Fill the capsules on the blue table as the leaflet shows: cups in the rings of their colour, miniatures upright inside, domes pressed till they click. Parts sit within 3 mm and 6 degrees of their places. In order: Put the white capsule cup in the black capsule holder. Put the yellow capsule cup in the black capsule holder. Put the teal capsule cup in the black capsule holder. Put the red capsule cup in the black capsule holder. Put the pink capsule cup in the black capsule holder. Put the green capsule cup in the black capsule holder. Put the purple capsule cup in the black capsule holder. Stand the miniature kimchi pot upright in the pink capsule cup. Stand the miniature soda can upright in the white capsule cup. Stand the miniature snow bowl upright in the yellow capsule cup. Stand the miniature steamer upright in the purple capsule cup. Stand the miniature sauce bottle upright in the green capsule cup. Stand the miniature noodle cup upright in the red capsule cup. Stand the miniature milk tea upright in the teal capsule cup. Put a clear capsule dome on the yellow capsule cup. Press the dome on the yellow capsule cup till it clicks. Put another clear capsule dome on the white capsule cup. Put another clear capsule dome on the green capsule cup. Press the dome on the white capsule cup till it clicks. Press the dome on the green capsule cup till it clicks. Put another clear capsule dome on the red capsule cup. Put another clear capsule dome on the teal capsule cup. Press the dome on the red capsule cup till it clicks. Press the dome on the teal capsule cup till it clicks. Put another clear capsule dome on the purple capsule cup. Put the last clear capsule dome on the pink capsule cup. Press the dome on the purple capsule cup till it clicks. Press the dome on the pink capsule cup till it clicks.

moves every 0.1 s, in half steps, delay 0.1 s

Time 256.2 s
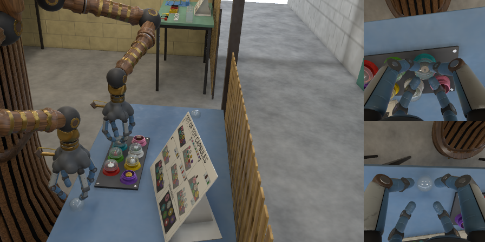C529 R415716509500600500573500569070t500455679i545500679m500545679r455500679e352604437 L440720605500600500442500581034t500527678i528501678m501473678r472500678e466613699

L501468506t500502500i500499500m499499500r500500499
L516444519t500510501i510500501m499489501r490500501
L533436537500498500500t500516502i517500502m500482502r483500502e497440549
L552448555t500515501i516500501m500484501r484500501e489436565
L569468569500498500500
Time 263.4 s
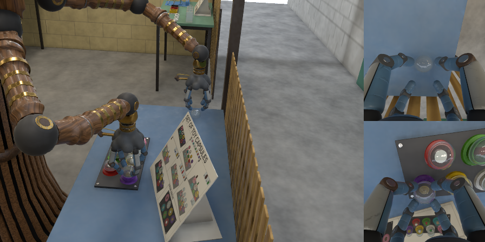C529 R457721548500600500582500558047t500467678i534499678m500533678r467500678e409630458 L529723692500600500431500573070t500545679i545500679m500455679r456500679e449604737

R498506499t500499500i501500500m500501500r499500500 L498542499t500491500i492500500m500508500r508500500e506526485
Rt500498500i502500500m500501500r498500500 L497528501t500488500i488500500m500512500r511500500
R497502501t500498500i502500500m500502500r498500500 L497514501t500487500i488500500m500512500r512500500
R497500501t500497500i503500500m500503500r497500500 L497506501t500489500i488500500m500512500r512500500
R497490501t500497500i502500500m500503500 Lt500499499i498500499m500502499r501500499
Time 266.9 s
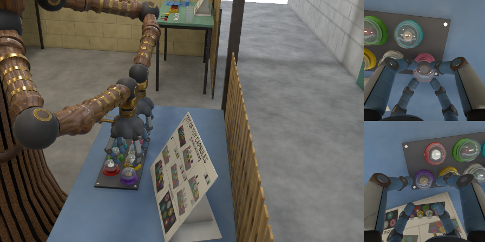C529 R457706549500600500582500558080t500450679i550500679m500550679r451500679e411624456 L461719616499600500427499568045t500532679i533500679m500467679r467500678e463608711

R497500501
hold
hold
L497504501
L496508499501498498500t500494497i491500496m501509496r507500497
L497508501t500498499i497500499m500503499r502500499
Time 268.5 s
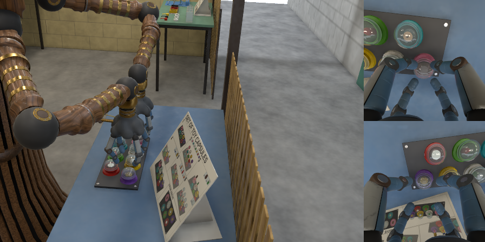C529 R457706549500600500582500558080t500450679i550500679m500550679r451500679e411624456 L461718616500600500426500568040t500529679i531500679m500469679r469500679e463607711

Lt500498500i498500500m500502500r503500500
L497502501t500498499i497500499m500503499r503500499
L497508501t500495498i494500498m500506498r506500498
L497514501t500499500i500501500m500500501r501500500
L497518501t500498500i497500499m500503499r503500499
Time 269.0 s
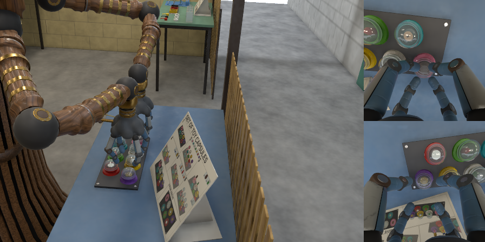C529 R457706549500600500582500558080t500450679i550500679m500550679r451500679e411624456 L461719616500600500426500568031t500525678i526500677m500474677r475500677e463607710

L499520502t500498499i496500498m500504498r505500498
L499524502
hold
Lr505500498
L498506503t500502500i499499500m500500499r501500499
L498488503t500509501i507499501m500492501r493500501
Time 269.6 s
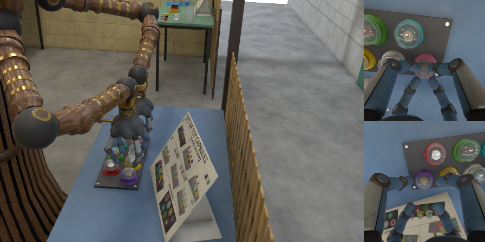C529 R457706549500600500582500558080t500450679i550500679m500550679r451500679e411624456 L461720615500600501426500567032t500525677i527501677m500474677r474500677e463608710

L499472502t500514502i512499502m500487502r487500502
L497460501t500505502i505500502m500494502r494500502e504472505
L494450501t500505501i506500501m500494501r493500501e505464503
L497442501t500508500i509500500m500491500r491500500e503462509
L498438503t500514500i515500500m500486500r485500500e501460513
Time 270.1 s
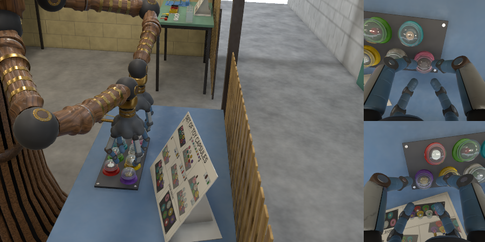C529 R457706549500600500582500558080t500450679i550500679m500550679r451500679e411624456 L460710616500600500426500567054t500537679i536500679m500463679r463500679e464601712

L497438508t500516500i516500500m500484500r484500500e500458514
L492440519e493458527
L488446531i506500500e487462537
L485454543e481460545
L481462548
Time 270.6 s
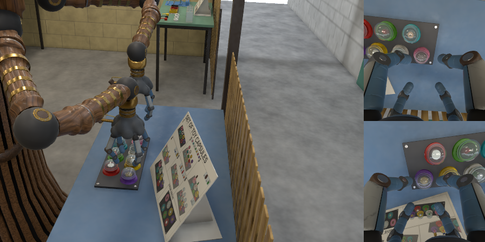C529 R457706549500600500582500558080t500450679i550500679m500550679r451500679e411624456 L459693621500600500426500568089t500555679i554500679m500446679r446500679e461589721

L481466548
L484470545
L487474537
L489482526
L492488519
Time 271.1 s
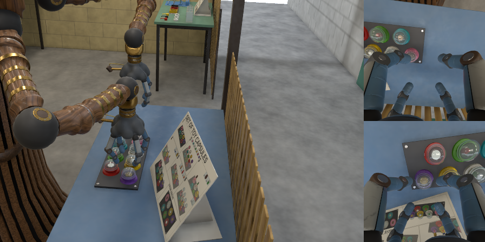C529 R457706549500600500582500558080t500450679i550500679m500550679r451500679e411624456 L455684632500600500426500568090t500555679i554500679m500446679r446500679e454583732

L496492512
L497498505
hold
L497500501
hold
R497496501
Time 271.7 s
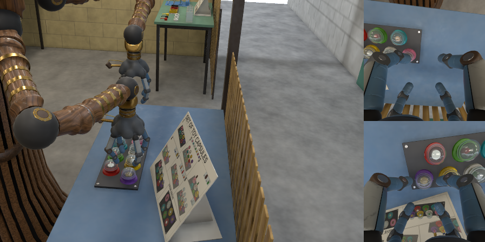C529 R457706549500600500582500558080t500450679i550500679m500550679r451500679e411624456 L454683635500600500426500568090t500555679i554500679m500446679r446500679e453582733

R496482499
R495464497
R490444486e497464483
R483432476 Le501494498
R476430464
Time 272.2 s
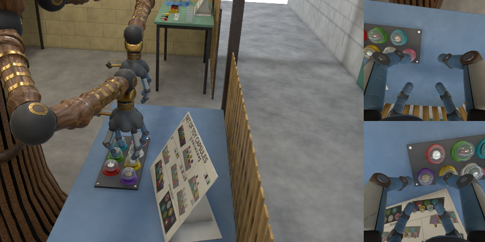C529 R455694545500600500582500558080t500450679i550500679m500550679r451500679e409616452 L454683635500600500426500567090t500555679i554500679m500446679r446500679e453581733

R470436455
R467450453
R470466460
R483484476
hold
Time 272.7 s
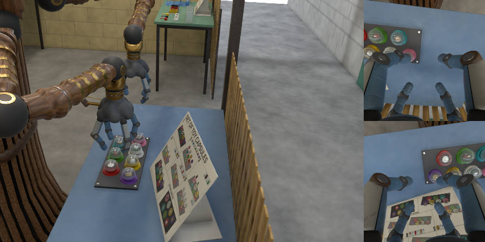C529 R448682535501600500582499558080t500450679i550500679m500550679r451500679e396608445 L454683634500600500426500568090t500555679i554500679m500446679r446500679e453581733

hold
hold
hold
hold
hold
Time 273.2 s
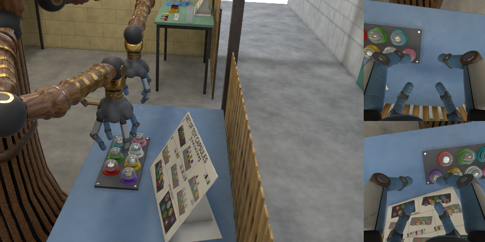C529 R448682535500600500582500558080t500450679i550500679m500550679r451500679e397608445 L454683634500600501426500568090t500555679i554500679m500446679r446500679e454581733

hold
hold
hold
hold
hold
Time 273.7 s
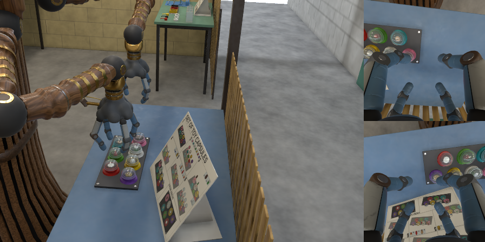C529 R448682535500600500582500558080t500450679i550500679m500550679r451500679e397608445 L454683634500600501426500568090t500555679i554500679m500446679r446500679e454581733

done
